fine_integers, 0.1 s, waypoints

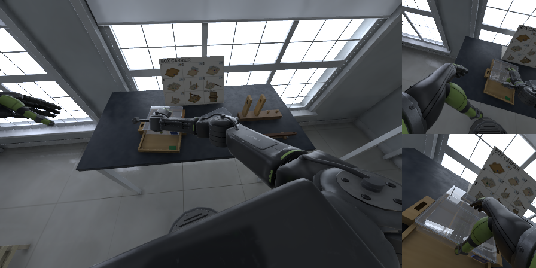R 664 14 63, 26 5 -96, 92 -32 23, 96, tips 15 -17 120, 21 110 122, 4 110 123, -13 111 119, -28 109 99. L 523 309 358, -6 -61 -79, -91 -29 30, 96, tips 15 14 122, 21 -108 123, 4 -109 125, -13 -109 120, -28 -107 101. Base. Camera 93 -22 660, 56 -20 -81, -34 -94 0
66402,1353,6314,24363,17543,3659,9600,1539,-1677,12041,2091,11016,12165,365,11048,12277,-1252,11077,11938,-2793,10872,9923,52329,30931,35839,21063,-13993,3996,9600,1484,1428,12166,2092,-10811,12272,350,-10891,12460,-1272,-10903,12031,-2783,-10667,10073,0,0,0

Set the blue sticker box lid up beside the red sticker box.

66047,1493,7457,24361,17534,3669,9600,1570,-1543,12065,2098,11055,12159,359,11028,12281,-1260,11114,11982,-2800,10856,9934,52359,30909,35819,21063,-13993,3994,9600,1488,1487,12143,2082,-10875,12288,358,-10979,12402,-1267,-10848,12093,-2864,-10727,9995,-37,-46,2
